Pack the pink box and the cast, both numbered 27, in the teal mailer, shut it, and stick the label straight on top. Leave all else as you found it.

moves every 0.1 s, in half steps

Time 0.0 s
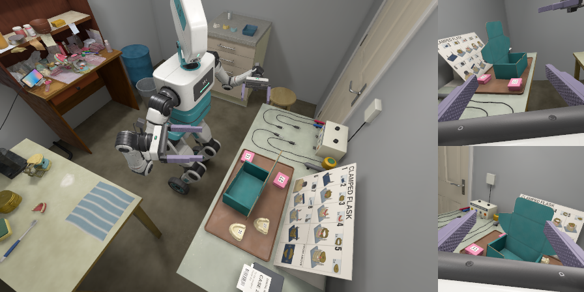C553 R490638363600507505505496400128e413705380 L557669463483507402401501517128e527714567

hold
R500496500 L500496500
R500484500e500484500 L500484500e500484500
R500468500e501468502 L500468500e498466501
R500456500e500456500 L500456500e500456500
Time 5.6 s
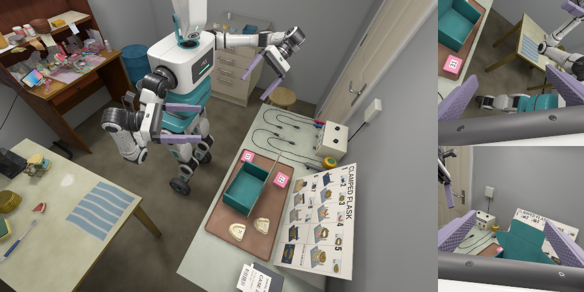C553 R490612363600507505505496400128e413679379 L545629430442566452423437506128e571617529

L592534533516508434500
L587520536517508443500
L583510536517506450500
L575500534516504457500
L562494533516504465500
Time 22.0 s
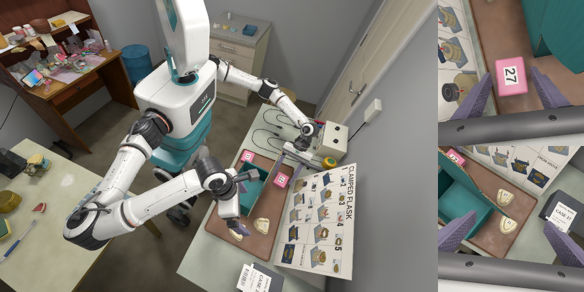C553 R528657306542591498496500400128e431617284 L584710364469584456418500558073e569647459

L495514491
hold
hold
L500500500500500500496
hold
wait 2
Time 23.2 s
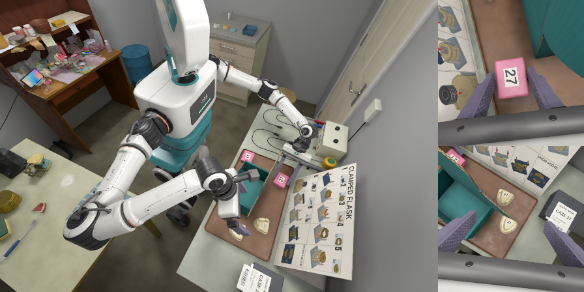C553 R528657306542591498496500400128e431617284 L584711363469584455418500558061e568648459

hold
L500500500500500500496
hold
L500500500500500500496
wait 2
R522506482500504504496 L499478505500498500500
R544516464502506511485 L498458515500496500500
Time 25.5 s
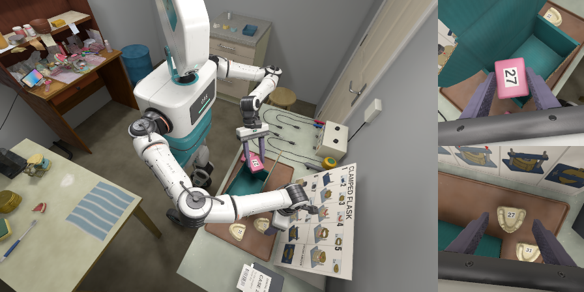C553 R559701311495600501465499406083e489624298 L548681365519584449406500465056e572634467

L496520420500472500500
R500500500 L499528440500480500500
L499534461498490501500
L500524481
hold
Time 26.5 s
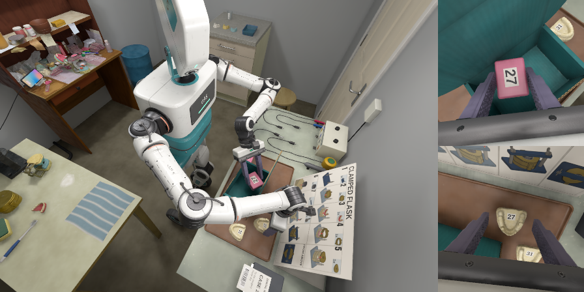C553 R559706311495600501465500406083e489626298 L547694353525584452411500454056e568641450

R497540499500502500500 L500564500
R498536501 L500558500
R498532501 L500548500e494522501
R498526501 L500540500e496514500
R498520501 L500534500
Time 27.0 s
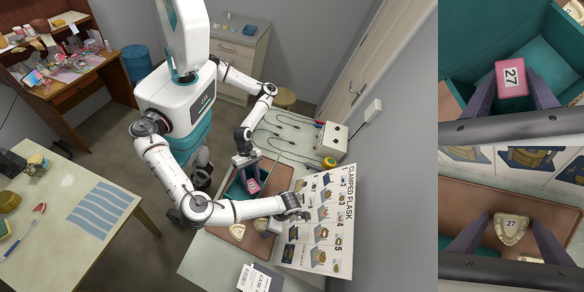C553 R558715311495600502464500407083e489630298 L547708353525584452411500454056e567648451

R500512500 L498522501
R500506500 L498510501
hold
hold
hold
R500500500500500500496 L500502500500498500510
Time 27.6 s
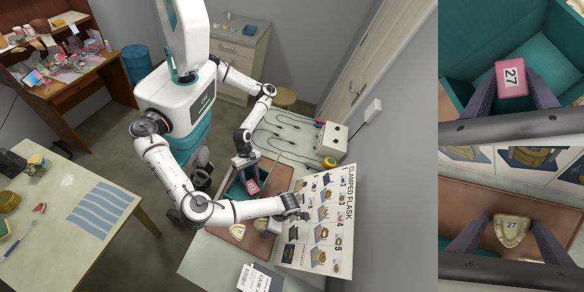C553 R558716311495600502464500407083e489631298 L547710353525584451411500454056e566650452

L500502500500498500508
hold
hold
R499500498500500500496
hold
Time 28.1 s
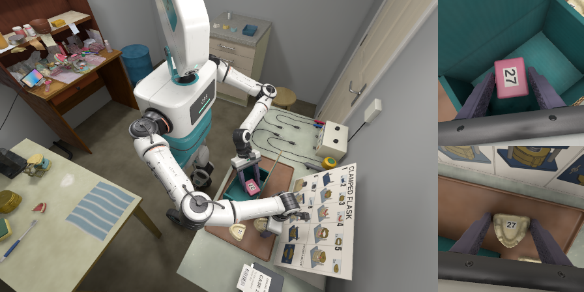C553 R558716311495600502464500407075e489631298 L547710353525584452412500453064e566650451

R500500500500500500496
hold
R500500500500500500496
hold
R500500500500500500496
hold
R500500500500500500496
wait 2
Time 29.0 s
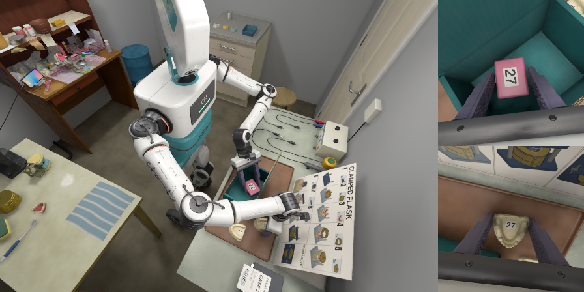C553 R558716311495600502464500407068e489631298 L547710353525584452412500453064e566650451

R496482493 L500466500
R489462481 L500432500502502499500
R475450459 L501414506506510499500
R459450441 L502414515512520500500
R448448433 L504422521516528500500
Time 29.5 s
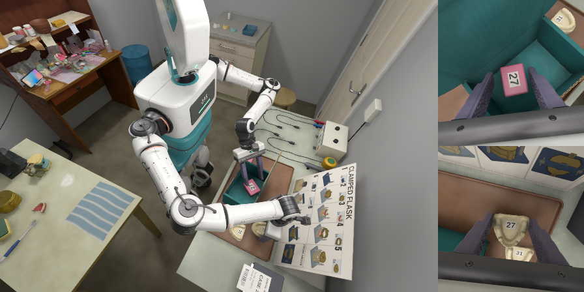C553 R553707303496600501464500407068e482626293 L547693354522586453408502460064e569640452

R441448433 L506434525521532499500
R431448441500496500500 L508440525521534499500
R423450453501492497500 L508442525521534499496
R418456480499486494500 L509444527521532499500
R414462508499480491500 L512444528521532499500
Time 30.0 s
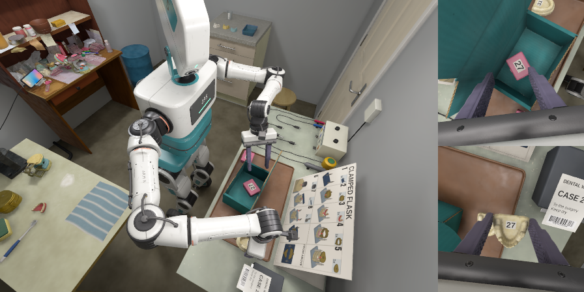C553 R533693289499600501470500405068e459621284 L549676361510593465401508492064e571626453

R424470544498476489500e407488489 L517444527521534499500
R440478571499476491500 L519444528521534499500
R466486591500478493500 L524444525521534499496
R491490601500478493500 L531448521521534499500
R512490605500476496500 L539454518521532499496
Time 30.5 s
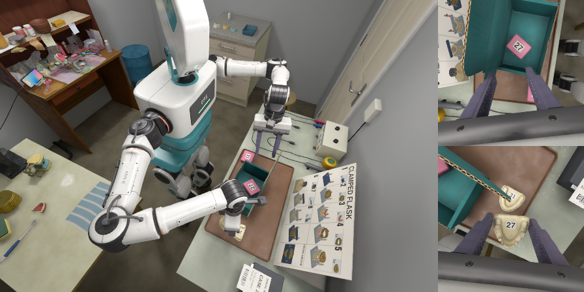C553 R520687309509600499491500400068e444620283 L555661368502598482403506525056e570615451

R526492604500476496500 L549464515520532498500
R536494602501478497500 L556480508520534498496e485458476
R540496597502480496500 L560500503518532499500e485464472
R542502589501484497500 L550522498513522499496
R541508578501490497500e577492523 L533538496508514498500
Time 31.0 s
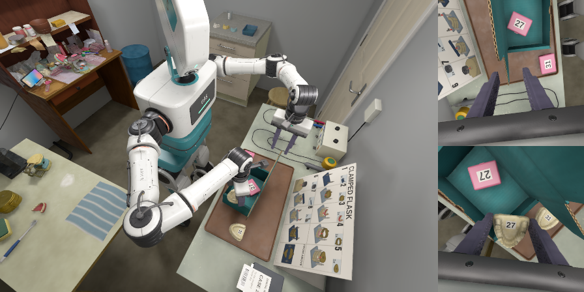C553 R529686335511599501511499401068e465617286 L569658370499600499414500551044e566608444

R532516560e559496520 L518528499503506498496
R521522539502498499500
R510518520 L499500498499500498496
hold
L500500500500500500496
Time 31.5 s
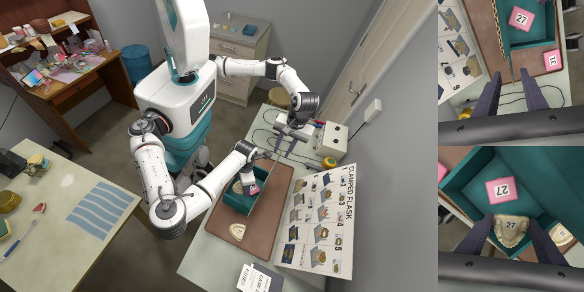C553 R534690345512599502513500401068e474618290 L572661370500600500416500554036e566610443

hold
R502500499
R504500500 L503500501 B499500499
R508500498 L507500500500498500500 B497500497
R511498498 L512500500 B495500495
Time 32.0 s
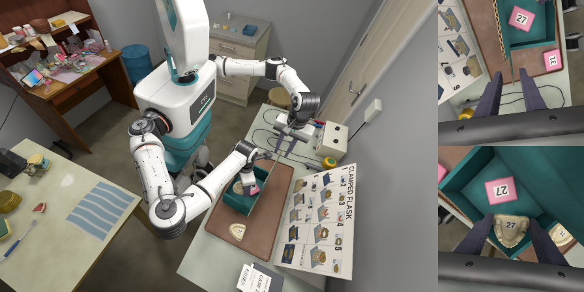C553 R535690344512599502513500401068e474618290 L572661370500600500416500554032e566610443

R515498498500498500500 L513500499500498500497 B493500493
R520500498 L518500499 B491500492
R525500499499498498500 L522500501500498500500 B490500490
R529498498499496498500 L525500503 B488500489
R532498499 L531500505499496498500 B487500488
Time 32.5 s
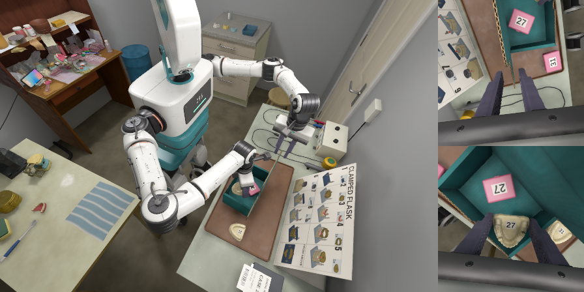C553 R534690343512599501512500401068e469618293 L571661368500600500417499555029e562610441

R535500500500496500500 L534500505499494498500 B486500486
R539500499500494500500 L536498506500494500500 B485500485
R541500498500494500500 L536500506500496500500 B484501485
R543498502499494498500 L536500509500496500500 B484501485
R544498504499494498500 L539500511500494500500 B484500485
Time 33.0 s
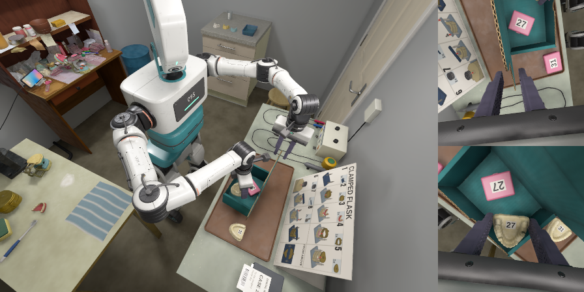C553 R533690343512599501511500401068e462618300 L570661367500600500417500556029e556610439

R543500502500494500500 L538500509500494500500 B485500485
R540502501 L535500507499494498500 B485500486
R539500502499496498500 L536500509499494498500 B486500486
R538498505499494498500 L535498511500494500500 B487500487
R537498503500494500500 L531500512500494500500 B488500489
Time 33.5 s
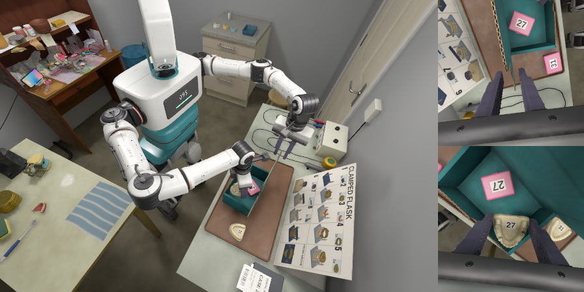C553 R532690343512599501511500401068e457619308 L570661367500600500417500555029e549610437

R533500504500494500500 L528502511 B489500490
R527500507 L526500512500496500500 B491500491
R523500507501496497500 L521500511500496500500 B493500493
R519500505 L515500510502496499500 B495500495
R515500505500498500500 L511500510 B497500497
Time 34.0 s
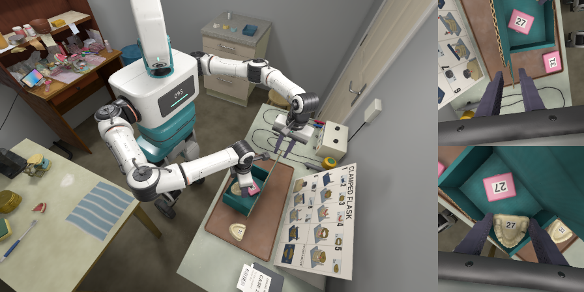C553 R533690344513599501512500401068e455620314 L570661369500600500416500555029e546610438

R510500508500498500500 L508500509499498498500
R506500506500498500500 L505500509
R505500504500498500500 L504500507500498500500
hold
hold
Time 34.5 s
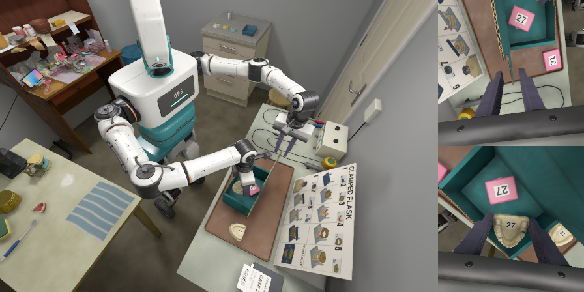C553 R534690345512599502513500401068e456620315 L572661370500600500416500554029e547610440

hold
R498524501
R498548504
R499562503
R500564500
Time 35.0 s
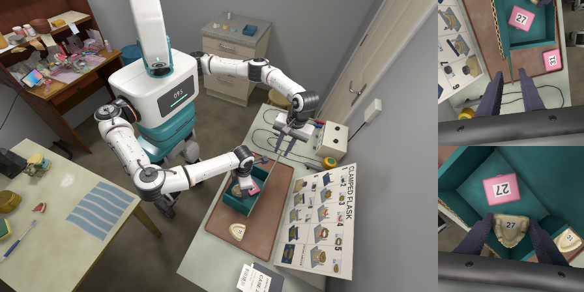C553 R534701345512599502513500401068e457624316 L571661370500600500416500554029e547610440

R500560500
R500552500
R499542498
R500532500
R500524500
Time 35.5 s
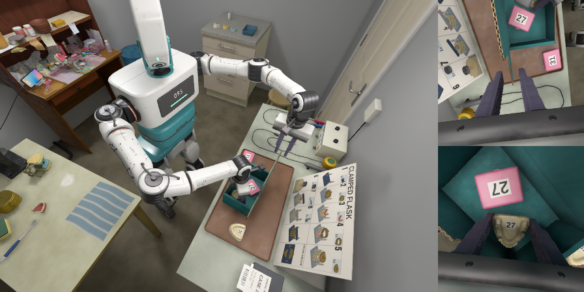C553 R534713345512599502513500401068e457631316 L571661370500600500416500554029e547610440

R500516500
R500510500
R498508501500500500510
R498506501500500500508
R500502500
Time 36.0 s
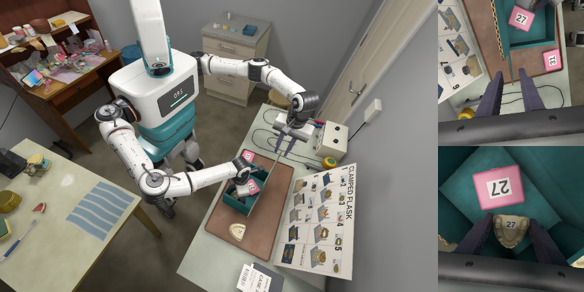C553 R534715345513599502513500401072e457633317 L571661370500600500416500554029e547610440

hold
hold
hold
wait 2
R500468500
R500434500
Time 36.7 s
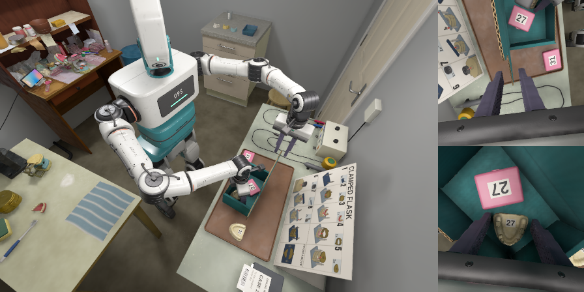C553 R534710345513599502513500401076e457631316 L572661370500600500416500554029e547610440

R496410500499494503500
R491400501499488503500
R487396501499478503500
R484398500498468504494
R482400497496464505500
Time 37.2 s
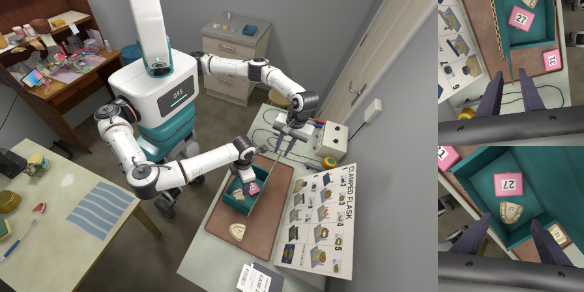C553 R531683345510599502532499405076e455619315 L571661370500600500416500554029e547610440

R480400494497464507482
R482402485497464507500
R484406474497464507472
R492416456497464507500
R501428436498464504488
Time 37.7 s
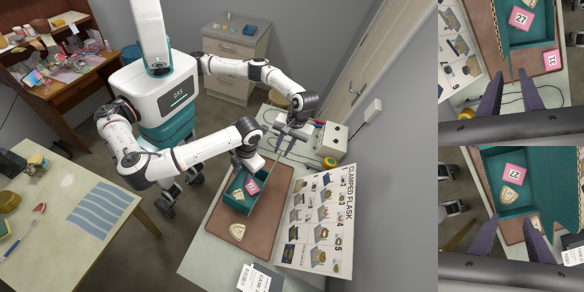C553 R527658338504600502562499422036e454607316 L571661370500600500416500554029e547610440

R515452421498462504500
R528478411496462505496
R539504418496466505500
R542524430496472505500
R531540455497482502500
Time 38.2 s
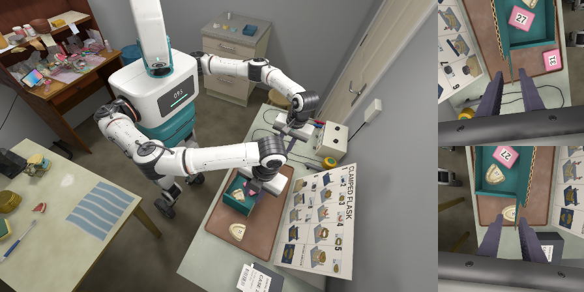C553 R535656317500600501583501444030e462606323 L572661370500600500416500554029e547610440

R519546477497490499500
R510532489
R504512495497500499500
R502502499
hold
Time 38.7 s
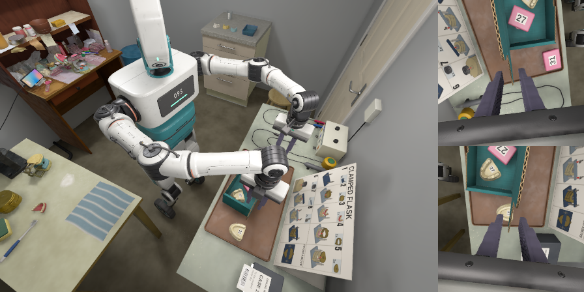C553 R537661315500600500584500446030e464609324 L571661370500600500416500554029e547610440

R500504500 L500504500
R500528500 L501528497
R500552500 L502552496
R500558500 L503558498
R500550500 L502550499
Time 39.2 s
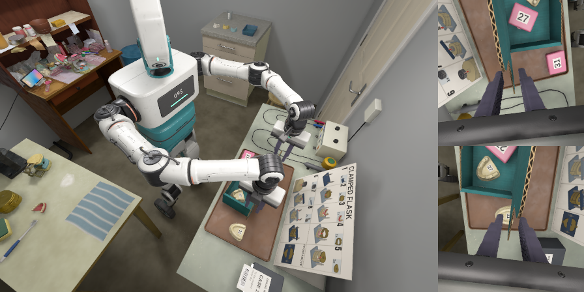C553 R537672315500600500584500446030e463613322 L572672370500600500416500554029e548614440

R500528500 L498528501
R500508500
L500500500
R500500500500500500470 L500500500500500500471
hold
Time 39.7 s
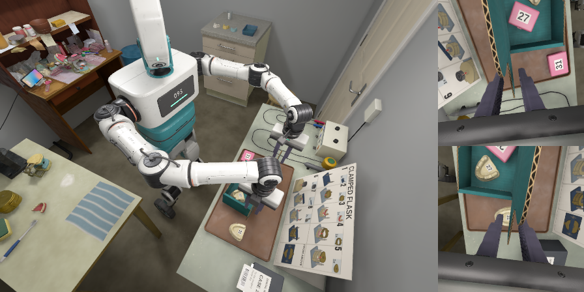C553 R537674315500600500584500446030e462615321 L572674370500600500416500554029e549616441

hold
L500500500
hold
hold
R498500501500504500500 L500500500500498500500
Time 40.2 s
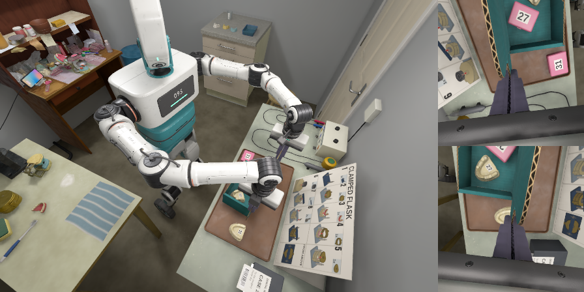C553 R537674315500600500584500446002e462615321 L572674370500600500416500553001e549616441

R495500503500516500500 L497500502500484500500
R492500507500530500500 L491500505500470500500
R491500508500538500500 L489500505500462500500
R492500510500538500500 L489500505500460500500
R492500510500538500500 L488500503500460500500
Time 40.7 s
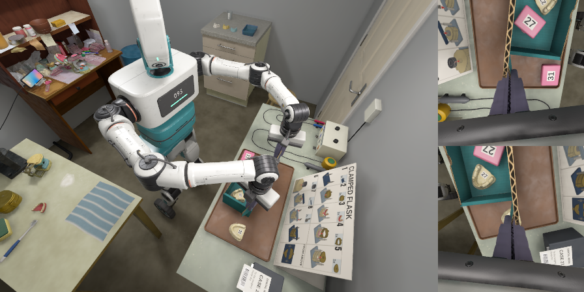C553 R535674317500600500565500424002e460615319 L569674371500600500403500526001e550616443

R492500510500540500500e494494494 L488500503500462500500
R493500511500540500500e492490495 L487500501500462500500
R495500510500540500500 L487500501500460500500
R496500512501538502500 L486500499501460502500
R496500512501538502500 L487500498501462502500
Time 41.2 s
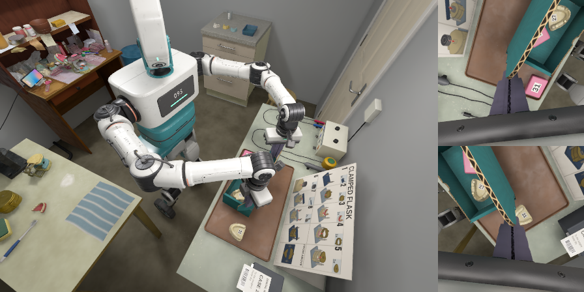C553 R533674320500600500533500406002e458613318 L566674371500600500401500490001e551616444

R496500512500538500500 L487500498500462500500
R497500514500538500500 L486500497500462500500
R498500513500540500500 L488500496500462500500
R499500514500540500500 L488500496500460500500
R501500513500538500500 L490500495500460500500
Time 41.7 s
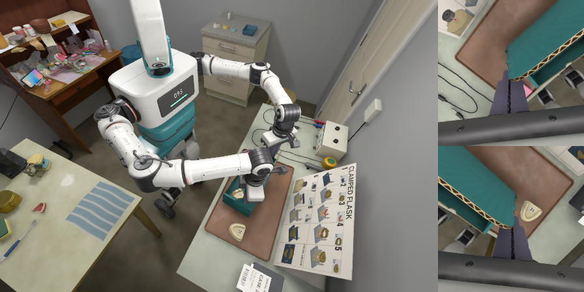C553 R532674323500600500496500400002e458613317 L562674370500600500411500455001e551616444

R501500513500538500500 L490500495500462500500
R503500512500538500500 L490500492500462500500
R503500512500538500500 L490500492500462500500
R503500512500538500500 L490500492500462500500
R503500512500538500500 L490500492500462500500
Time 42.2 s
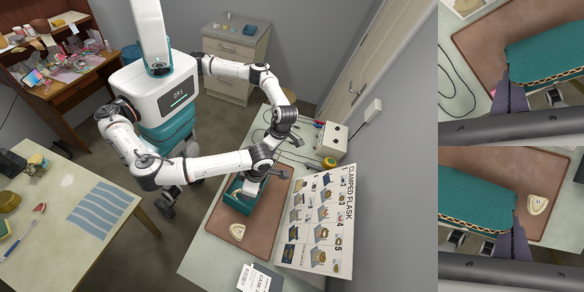C553 R533674327501600500461500408002e458612318 L560674368500600500433500426001e550616443

R499504514496536493500 L487504494494464494500
R493508516491530485500 L483508499489470486500
R489512516485522476500 L481512504484478477500
R485514514483514473500 L481514507482486474500
R482518513482508471500 L480516510481492472500
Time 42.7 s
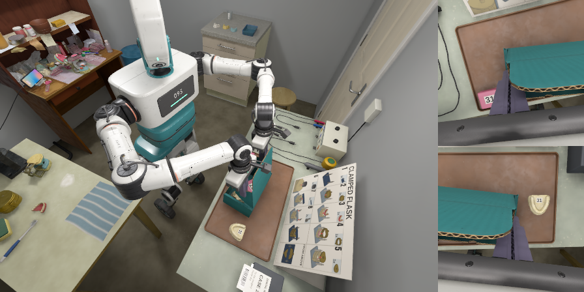C553 R531677331520597487442501418002e449612312 L555677369520597487450499413001e553616450

R481520511482504471500 L481520511482496471500
R481522511481500472500 L482522513482500471500
R483524510481500472500 L484524512482500471500
R485526509481500472500 L486526511482498471500
R486526508482500471500 L487526510482498471500
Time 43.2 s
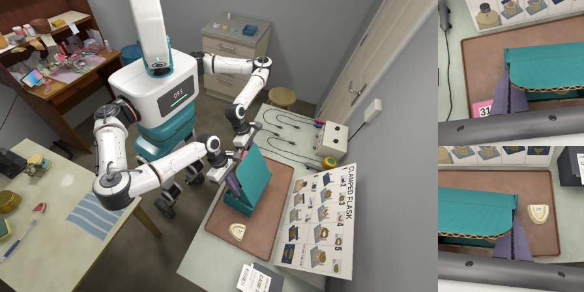C553 R527682334547583470443503418002e439615306 L551682372547583470450497414001e555618457

R485528507482502471500 L486526508482500471500
R490526506483502473500e498528497 L490524506483500473514
R493516504491500485500 L495516503491498485500
R498506501497500495500 L500504500497498495500
hold
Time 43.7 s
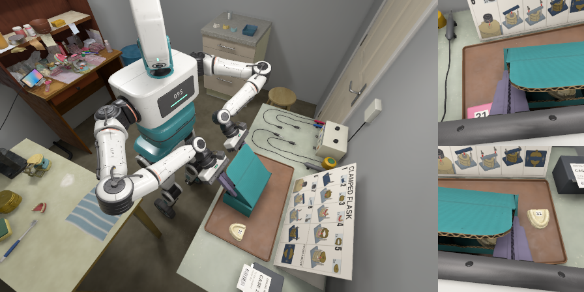C553 R525686335560570462443504418002e437620305 L549687373560570462449496414012e555623455

hold
R500500500
hold
hold
L483476510e500480500
L470454523e500466504
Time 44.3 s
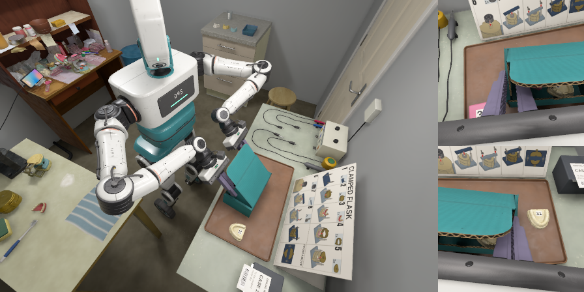C553 R525686335560571462443504418002e437620305 L547683374560571462450496414015e555622455

L470442544500500507500
L484444559499500517506
L517448548498500527500
L550458524496500533540
L566470490497500534540
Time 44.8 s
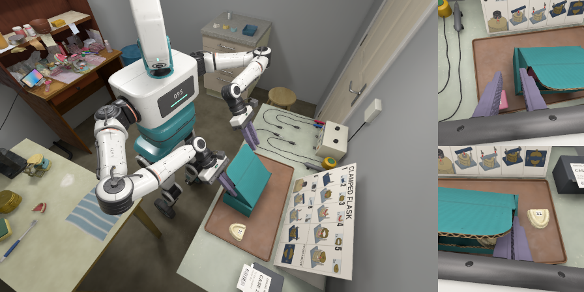C553 R525686335560571462443504418002e437620305 L550670384544581460452484414043e557615475

L566486462496500535540
L554508439496500535540
L538526428496500535540e503522463
L517544424495500534528e501524448
R500500500500500500514 L500556427494500532500
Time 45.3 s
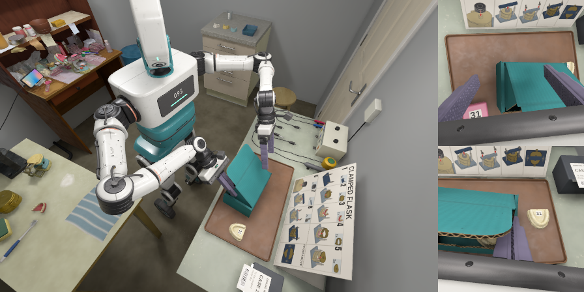C553 R525686335560571462443503418002e438620305 L561675367514589457460466415122e557620472

L486564443496500528500
L476560461497500523500
L473552486
L474538504499500503500
R500500500 L482522509
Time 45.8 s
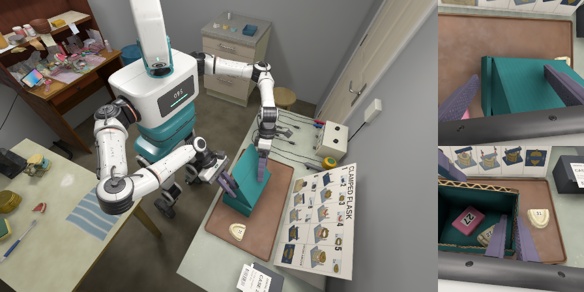C553 R525686335560571462443503418016e438620305 L555688361502589455466459416122e557628465

R498496501 L490516506
R483476510 L495510503
R466452518502500499500
R453446524510500501500
R449454524520500502500
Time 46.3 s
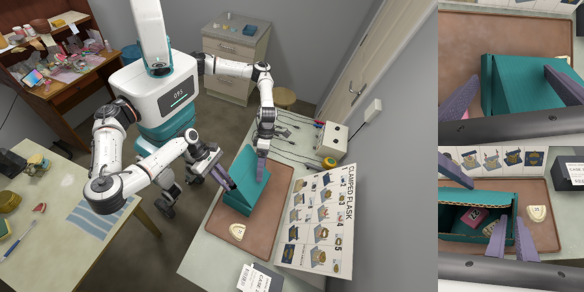C553 R517677339560572466443508418016e433616304 L555688361502589454466458416122e557629467

R460470515529500501500
R474484511536500502500e425496485
R480488510539500502500e428500490
R482490509539500502503e430504493
R481490507539500502500
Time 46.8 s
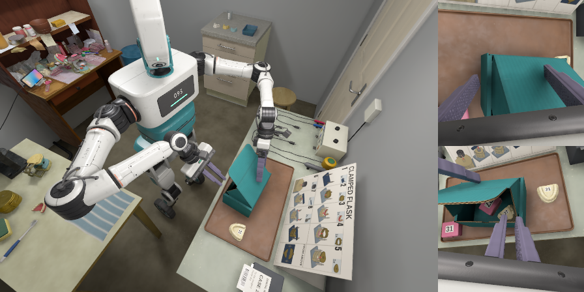C553 R509673342558581492443534425016e414616300 L555688361502589454466458416122e557629467

R483488506539500502505
R481488504539498502500
R482488501538498501500
R484488496538500501500
R485488495539500502505
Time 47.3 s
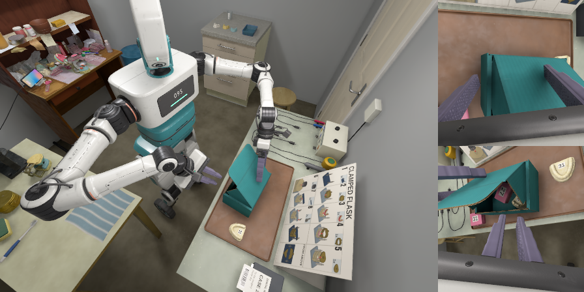C553 R505669342558579521443558442026e397620301 L555688361502589454466458416122e557629467

R489490493539500502500
R489490490539500502500
R491490489539498502500
R494490487539498502505
R496490486539500502500
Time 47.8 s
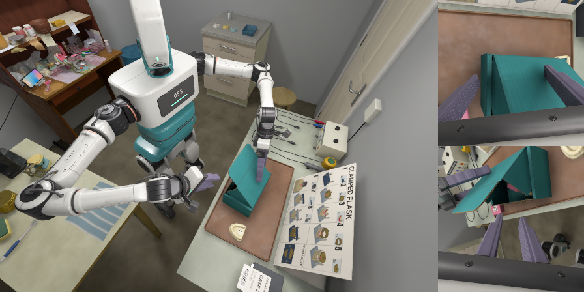C553 R502666339556567549442574466031e390624302 L555688361502589454466458416122e557629467

R496492486539500502500
R500492484538500501500
R502492485538500501504
R505492485539500502500
R508494486539500502503
